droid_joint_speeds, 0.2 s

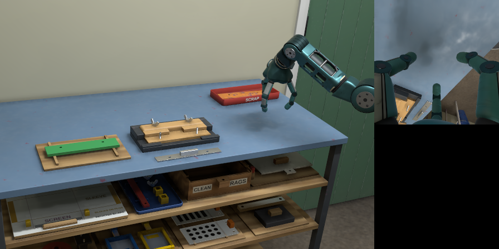R joints 52 41 79 -25 -84 -147, 385 -469 101, 0 -5 -100, 0 100 -5, 85, tips 0 -51 153, 44 25 153, -44 25 152. Torso joints 648. Base. Camera 1331 911 772, -37 -82 -43, -92 38 7

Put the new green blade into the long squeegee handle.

[0.00, 0.00, -0.01, 0.00, 0.01, 0.00, 0.42, 0.000, 0.000, 0.000, 0.000, 0.000, 0.000, 0.000, 0.000, 0.000, 0.000, -0.065, -0.001, 0.14]
